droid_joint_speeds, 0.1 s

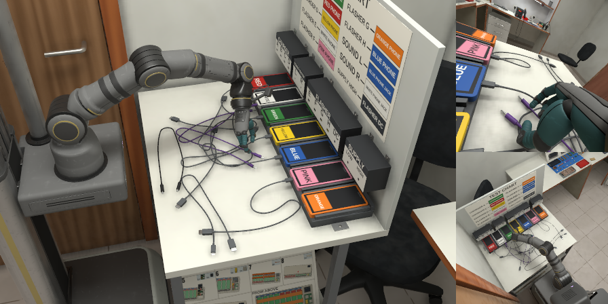R joints 5 54 28 71 122 -88 -15, 555 -23 837, 27 -18 -95, -56 -83 0, 16, tips 14 23 91, 15 66 101, 6 37 62. Torso joints 487. Base. Camera 253 -1092 1760, 16 74 -65, 97 -22 -1

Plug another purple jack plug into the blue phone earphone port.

[0.04, -0.19, 0.03, 0.48, -0.04, 0.21, 0.17, 0.80, 0.000, 0.000, 0.000, 0.001, -0.033, 0.000, 0.000, 0.000, 0.000, 0.000, 0.000, 0.000, 0.00]
